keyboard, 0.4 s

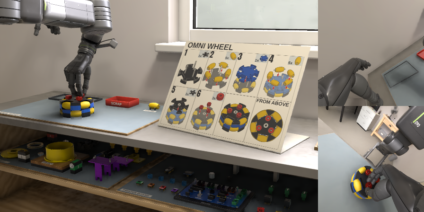R -278 280 1457, -1 100 0, -41 0 -91, 14, tips 16 32 124, 24 60 125, 6 62 124, -10 42 56, -22 41 51. L -442 76 1668, 0 100 0, -48 0 -88, 96, tips 15 12 123, 21 -106 124, 4 -106 125, -13 -107 122, -28 -104 102. Base. Camera 361, 0 22 98, 100 1 0

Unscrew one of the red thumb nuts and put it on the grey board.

R> a1 q46 x14 ring 0 1 -1
